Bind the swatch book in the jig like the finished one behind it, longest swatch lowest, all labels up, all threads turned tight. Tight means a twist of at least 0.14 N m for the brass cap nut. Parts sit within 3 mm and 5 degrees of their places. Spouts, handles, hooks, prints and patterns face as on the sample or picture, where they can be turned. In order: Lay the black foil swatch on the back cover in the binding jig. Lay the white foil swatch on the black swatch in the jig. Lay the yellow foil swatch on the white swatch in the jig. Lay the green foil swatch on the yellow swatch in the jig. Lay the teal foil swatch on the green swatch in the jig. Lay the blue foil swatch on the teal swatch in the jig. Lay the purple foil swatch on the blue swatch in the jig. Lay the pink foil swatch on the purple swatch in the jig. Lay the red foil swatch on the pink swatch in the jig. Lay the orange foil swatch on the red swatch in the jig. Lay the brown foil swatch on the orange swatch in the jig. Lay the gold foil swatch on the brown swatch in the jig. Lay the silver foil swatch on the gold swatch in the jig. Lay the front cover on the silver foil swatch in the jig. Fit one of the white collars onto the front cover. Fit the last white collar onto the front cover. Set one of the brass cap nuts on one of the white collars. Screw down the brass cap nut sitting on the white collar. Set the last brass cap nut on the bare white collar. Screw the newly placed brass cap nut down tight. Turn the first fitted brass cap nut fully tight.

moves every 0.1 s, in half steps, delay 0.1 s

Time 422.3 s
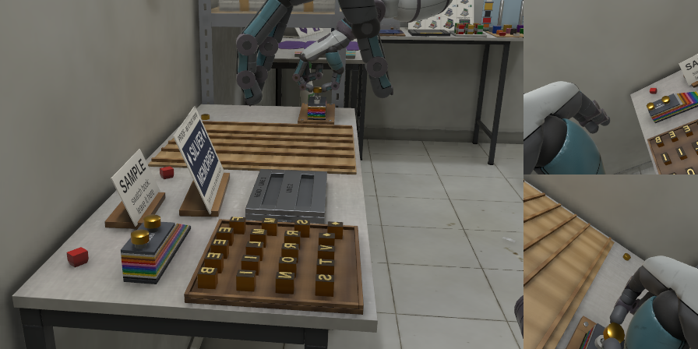C519 R537581646500600500401500512009t524536633i526577635m509555581e669499678 L513527409500600500600500505119t522514652i530370654m506370654e628484336

R500512500
R500510502
R500508500
R500508500
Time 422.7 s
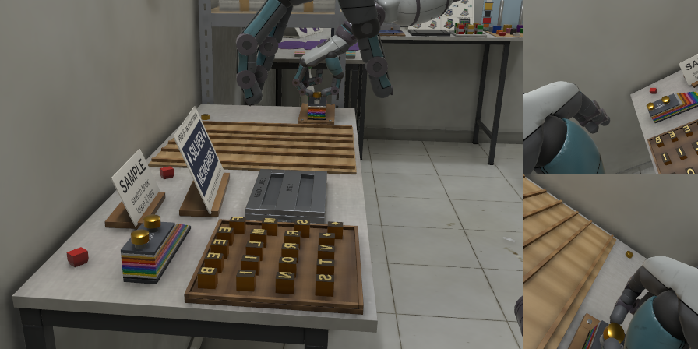C519 R536584646500600500401500512009t524536633i526577635m509555581e668500678 L513527409500600500600500505119t522514652i530370654m506370654e628484336

R500508500
hold
hold
R500502500500510500500t500503499i501496498
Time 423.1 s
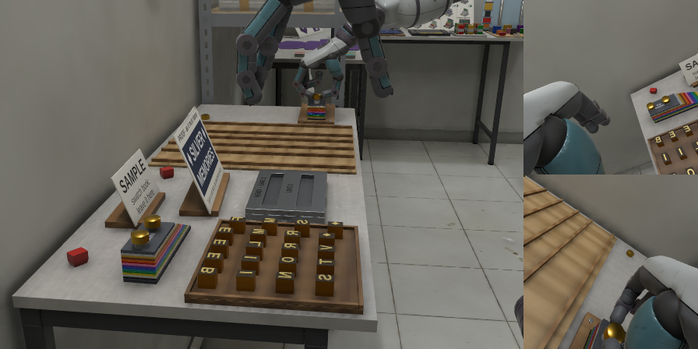C519 R536585646500600500401500512009t524536633i526577635m509555581e668500678 L513527409500600500600500505119t522514652i530370654m506370654e628484336

R502504500500522500500t500506498i501493497
R502504500500546498500t501507498i502492497m500501499
R502504500500566498500i501492497e465508500
R501504498500580500500m500501499
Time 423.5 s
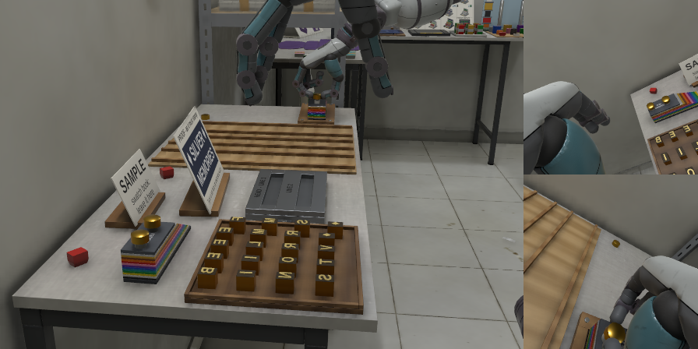C519 R537585646500600499407501536009t524537633i527576634m509556580e666500678 L513527409500600500600500505119t522514652i530370654m506370654e628484336

R501504498500594500500m500500499
R501504498501588498500t501504498i501495498
R501504498501540498500t500501500i500499500m500500501
R500504500501484498500t500499500i500501500m500500501
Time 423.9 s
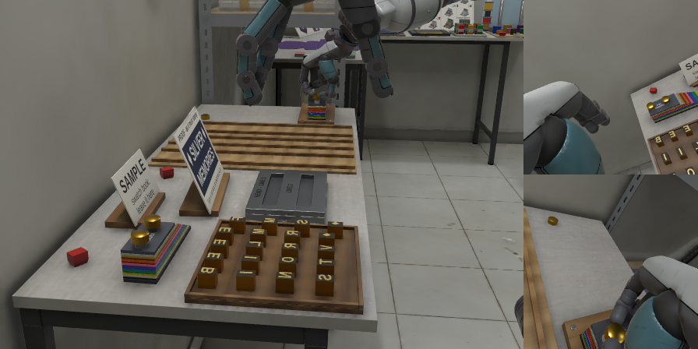C519 R537585645499600499442500582009t524537633i526577635m509556579e654504677 L513527409500600500600500505119t522514652i530370654m506370654e628484336

R501502504502438500500
R501502504502412500500t500499500i500501500
R499500504500414502500t500499500i500501500
R496498501499424502500t500496500i500504500
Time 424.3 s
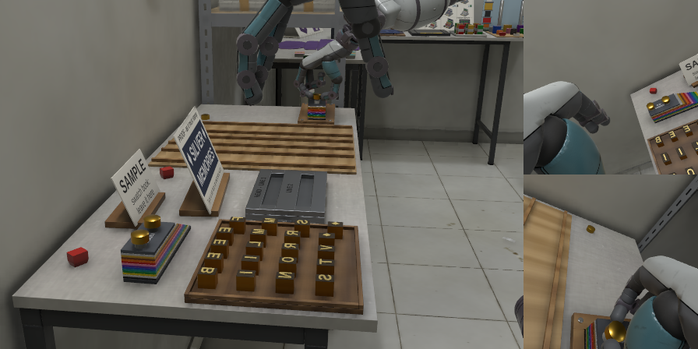C519 R537586646501600501412501548012t524535633i526578635m509556580e661502678 L513527409500600500600500505119t522514652i530370654m506370654e628484336

R496498499499430502500t500495500
R496498501500434502500t500499500i500502500m500500501
R498498500500440502500t500502500i500501500m500499506
R498498500499442502500i499501500m500500507
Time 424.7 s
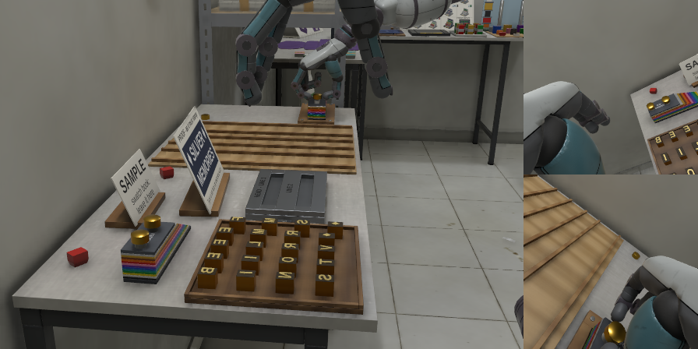C519 R536586646501600501400501500017t524532633i526582635m509556581e668500678 L513527409500600500600500505119t522514652i530370654m506370654e628484336

R497498503498442500500m500500507
R496498501500442500500t500503500i500497500m500499508
R496498499500442500500t500505500i500496500e471504501
R496500499500442500500i500496500
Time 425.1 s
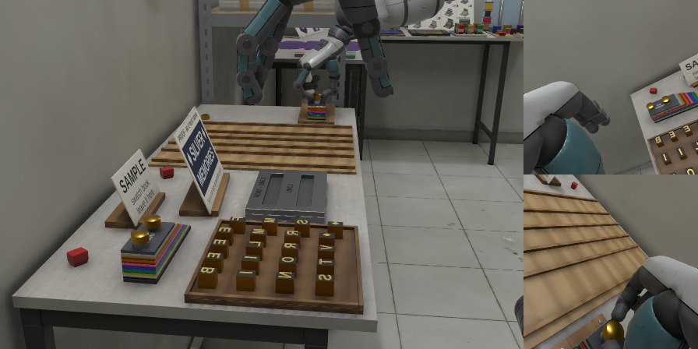C519 R536586646500600501409501459013t524534633i526581635m509554591e666500678 L513527409500600500600500505119t522514652i530370654m506370654e628484336

R496498499498442500500t500498500i500496500
R498498499t500498500i500499500
R498498500498504500500t500502499i500497499m500500498
R500498502500536500500t501507497i501495497m500499496
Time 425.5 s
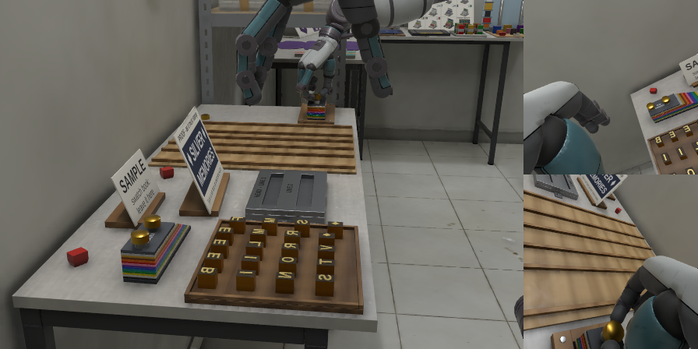C519 R535586646500600500425500434011t524534633i526578635m509554593e660502678 L513527409500600500600500505119t522514652i530370654m506370654e628484336

R504500501500550500500t501508497i501494497
R504498499500556500500t501508497i501493497m500500496
R501498498498556500500t501507498m500500496
R500498498498556500500t501507498i501493498m500500496
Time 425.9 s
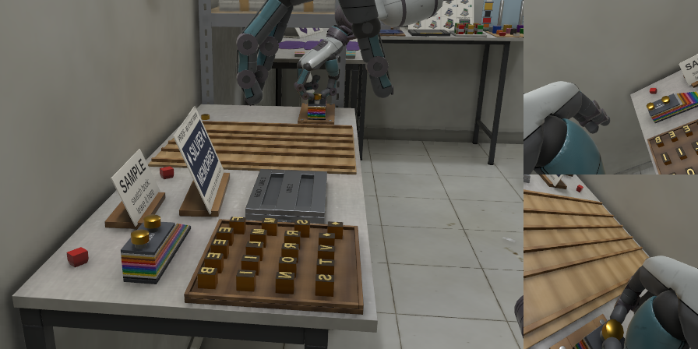C519 R536586646501600500406501465008t524537632i526577634m509554588e665500678 L513527409500600500600500505119t522514652i530370654m506370654e628484336

R501498498500556500500m500500496
R501498498500556502500m500500496
R501498498500558502500
R501500498500562500500m500500497
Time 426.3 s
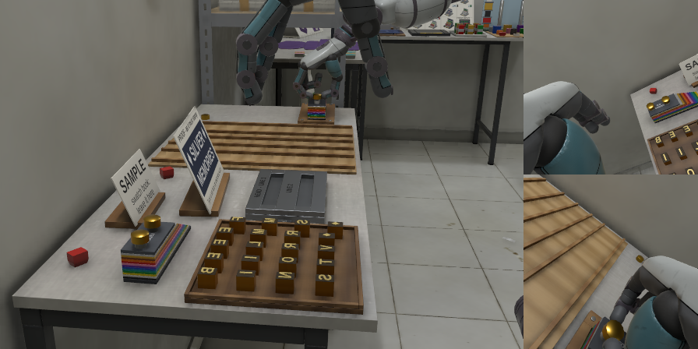C519 R537586646500600499400500506008t523537633i526576635m509554583e668500678 L513527409500600500600500505119t522514652i530370654m506370654e628484336

R501500498500570500500
R500498498502576500500i501493497m500501498e459506502
R500500498502586500500
R501500496501598498500m500502499
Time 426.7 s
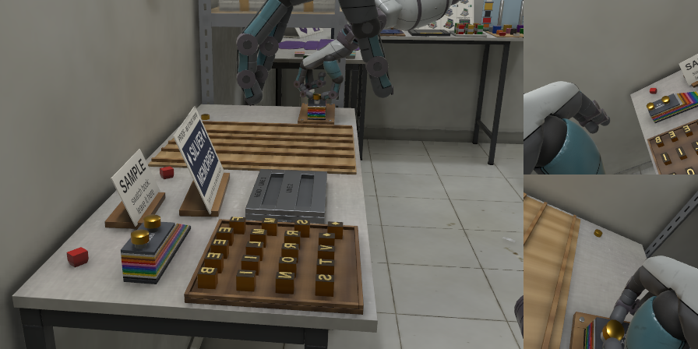C519 R537586646500600499416500554008t523537633i526576635m509554580e664501678 L513527409500600500600500505119t522514652i530370654m506370654e628484336

R501500496501570498500t501503499i501497499m500500499
R500500498504516499500t500499500i500499500m500499501
R500500500504462499500i500501500
R500500500502424500500t500499500
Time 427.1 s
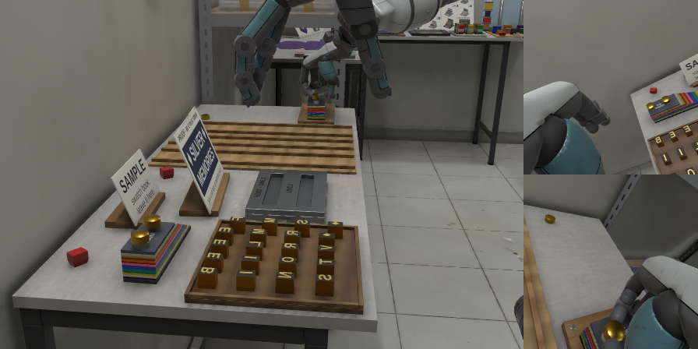C519 R537586646500600500438500579009t523536633i526577635m509554580e653504677 L513528409500600500600500505119t522514652i530370654m506370654e628484336

R499498502500412500500t500499500i500501500
R499498502500418500500t500498500i500501500
R496498501500428502500t500496500i500504499
R496500499499432502500t500499500i500501499
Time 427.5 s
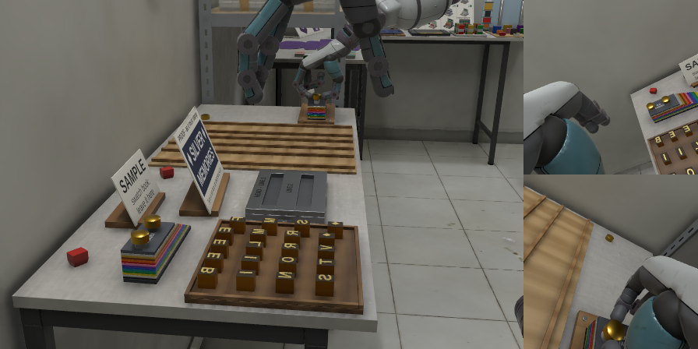C519 R537586646501600501405501531012t523534633i526579636m509554581e664501678 L513527409500600500600500505119t522514652i530370654m506370654e628484336

R498500500499436502500i499502500m500500502
R499498502498440500500m500500507
R499498502498444500500t501501500m500500508
R496498501498446500500i500501500m500500508
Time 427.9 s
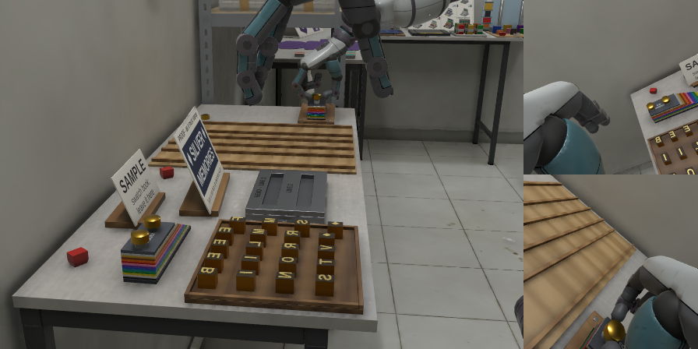C519 R536586646501600501401501485014t523533633i526582635m509553585e668500678 L513527409500600500600500505119t522514652i530370654m506370654e628484336

R496498501500464502500m500501505
Rm500501504
R500500498498498500500
hold
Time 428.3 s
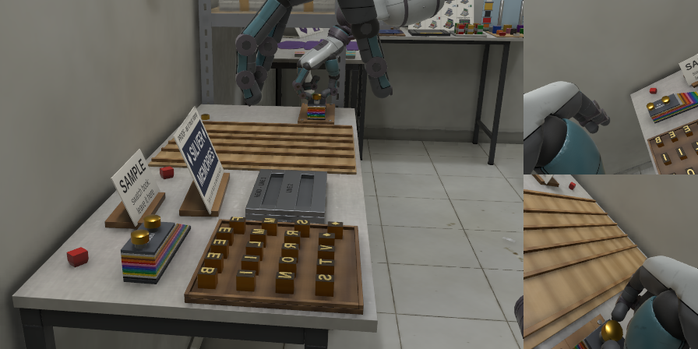C519 R536585646500600501406500465014t524534633i526582635m509554592e666500678 L513527409500600500600500505119t522514652i530370654m506370654e628484336

hold
R500502500501476498500t500501500i500499500
R498502500501452498500t500505500i500495500
R496500501500442500500e465502500
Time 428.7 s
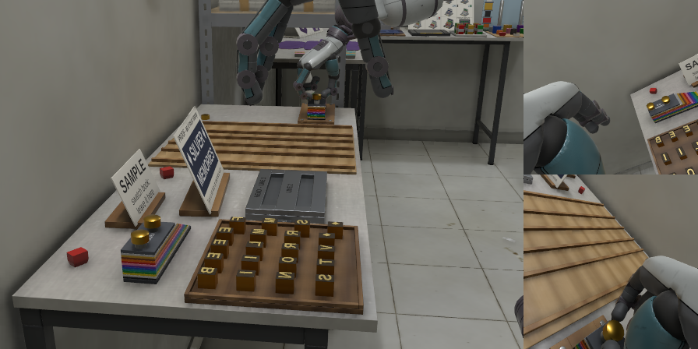C519 R536586646500600501411501454013t524534633i526582635m509554593e666500678 L513527409500600500600500505119t522514652i530370654m506370654e628484336

R498500499500452500500t500499500i500495500
R497496497500486500500t500498500i500499500
R501498498500522498500t501502498i501497498m500500498
R502498501500544500500t501507497i501495497m500499496
